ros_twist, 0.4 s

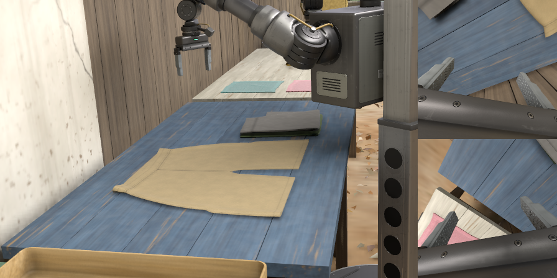R 580 -300 215, 0 0 -100, 0 100 0, 110. L 594 281 237, 0 0 -100, 0 100 0, 110. Base. Camera -1148 1469 580, 79 -55 -27, -59 -80 -7

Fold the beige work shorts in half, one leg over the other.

right_twist: {linear: {x: 0.000, y: 0.000, z: 0.000}, angular: {x: 0.00, y: 0.00, z: 0.00}}
right_gripper: {position: 0.110}
left_twist: {linear: {x: 0.001, y: 0.002, z: -0.001}, angular: {x: 0.00, y: 0.00, z: 0.00}}
left_gripper: {position: 0.110}
cmd_vel: {linear: {x: -0.001, y: 0.000}, angular: {z: 0.162}}
